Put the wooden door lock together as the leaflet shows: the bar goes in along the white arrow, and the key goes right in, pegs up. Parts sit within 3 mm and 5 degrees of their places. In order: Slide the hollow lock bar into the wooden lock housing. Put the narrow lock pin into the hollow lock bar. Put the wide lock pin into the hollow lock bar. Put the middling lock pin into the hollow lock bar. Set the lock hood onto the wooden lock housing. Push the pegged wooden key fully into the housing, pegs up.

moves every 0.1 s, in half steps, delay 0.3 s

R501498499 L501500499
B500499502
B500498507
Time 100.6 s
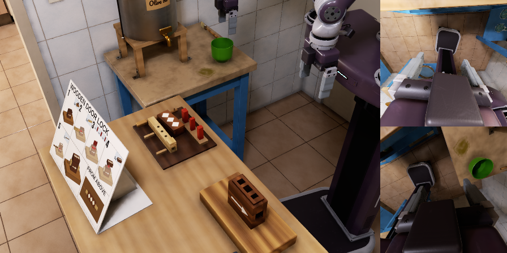C542 R529685598500600500471500596094e565572578 L580665471501600500470500595094e624553466

B500495515
B500493523
L503498500 B500490531
B500488538
B500486544
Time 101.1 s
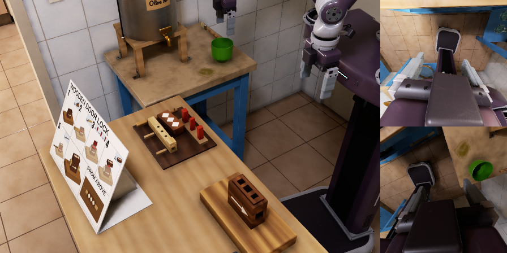C542 R526685596501600500468500595094e563572578 L581665470501600500467500594094e624553467

B501484551
B501481558
B501479564
B501478569
B501477573
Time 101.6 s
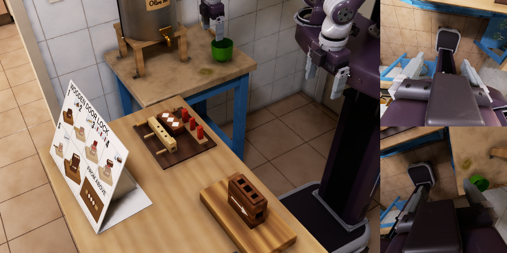C542 R512685584501600500454500589094e553572573 L586665469501600500453500588094e629553472

B501475578
B501474580
B501474583
B502473585
B502472588
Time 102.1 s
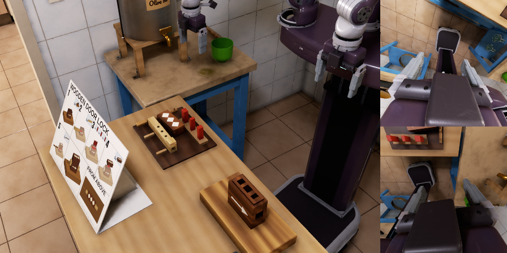C542 R493685561501600500432500574094e536572561 L595665469500600500432500573094e635553483

B502472587
B501472588
R503498500 B501473587
B502473586
B502473583
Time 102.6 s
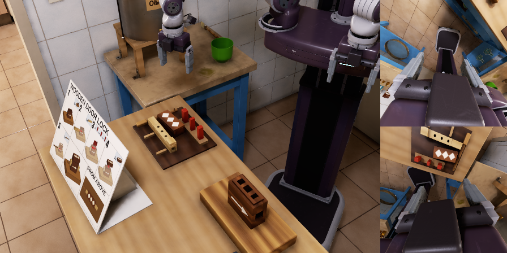C542 R481685531501600500414501552094e521572541 L604665471500600501414500551094e639553497

B501474580
B501476576
B501477574
B501479568
B501480563
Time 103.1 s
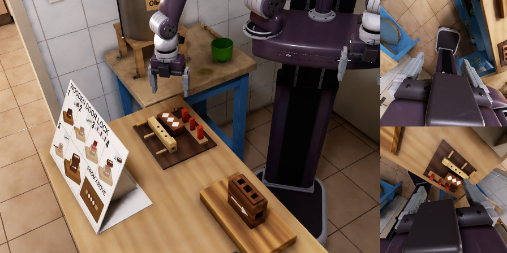C542 R477685493501600500402501521094e512572518 L613665477500600501402500520094e639553512

B501481557
B501483551
B500486545
B500489537
B500490530
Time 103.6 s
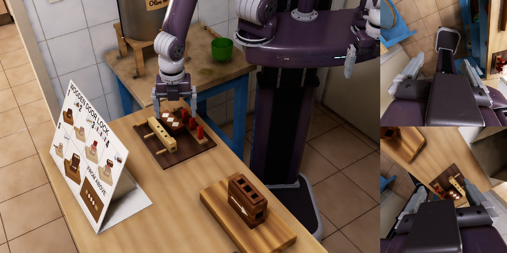C542 R483685467500600501400500497094e511572498 L619665483500600501400500497094e635553523

B500493522
B500495515
hold
hold
hold
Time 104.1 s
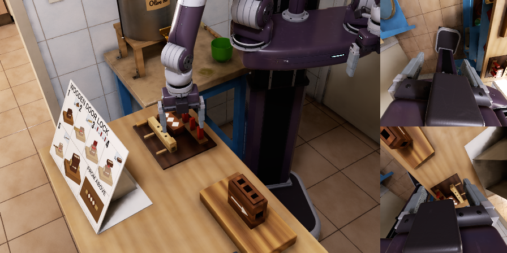C542 R487685455500600501401501486094e512572488 L621665486500600501401500485094e632553528

hold
R501492501500504500460
R501486501497510500460
R501488504497516500460
R500496508497522500482
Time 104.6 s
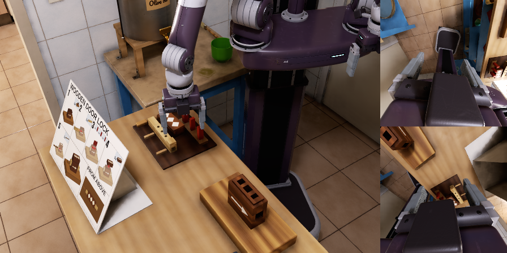C542 R488685454500600501401501486094e512572487 L621665486500600501401500485094e632553529

R497506511494530500500
R496512516494536500500
R496516518494538500500
R496518518493540501500
R494520520493540501500
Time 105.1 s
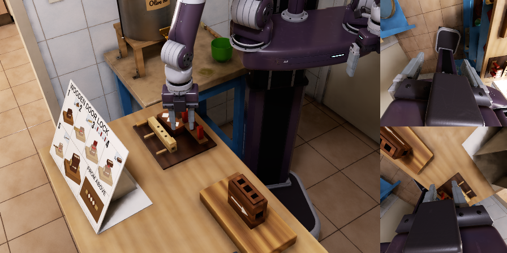C542 R487685456500600497400501506040e512571489 L621665486500600501401500485094e632553529

R494520520494540503500
R494520520494540503500
R494520520494538503500
R494520520493538504500
R494522520494540506500
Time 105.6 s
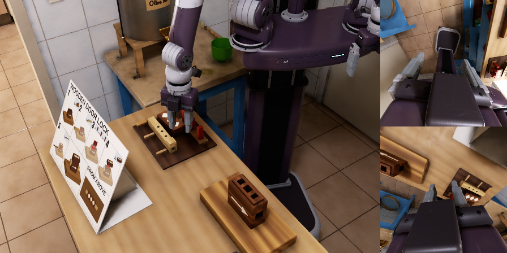C542 R485690460497600492409501541040e510572490 L621665486500600501401500485094e632553529

R494522520496540504500
R494522520496540504500
R495522523496540504500
R495520523496538507500
R495520523496540507500
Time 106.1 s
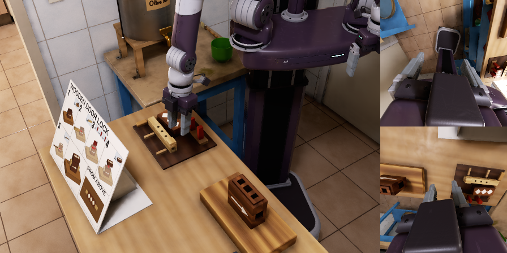C542 R483696464491599490426501568040e507575490 L621665486500600501401500485094e632553529

R495520523497540506500
R495520523497540506500
R492520523499540507500
R493520521499540507500
R495522523499542507500e517530514
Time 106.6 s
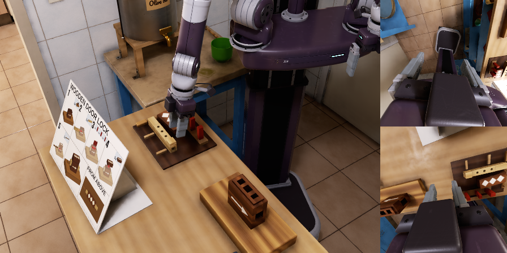C542 R481703470482598491458500591040e511582495 L621665486500600501401500485094e632553528

R496522524499540507500e510528507 Le501502504
R495522523500540506500e507526504 Le500500503
R495520523500540506500e504526501 Le500496500
R495522523500540506500e500524497 Le499496499
R495522523500540508500e494520492
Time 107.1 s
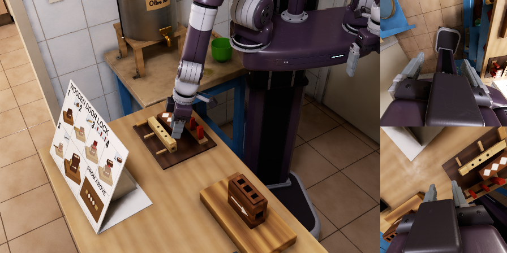C542 R479709476475597498493500600040e517591500 L621665486500600501401500485094e632554529

R495522523501540507500e493522490 Le500498500
R496522524501540507500e490520487
R496524524501540507500e486520483
R496524524503540506500e481520479
R496524524503540506500e479520479
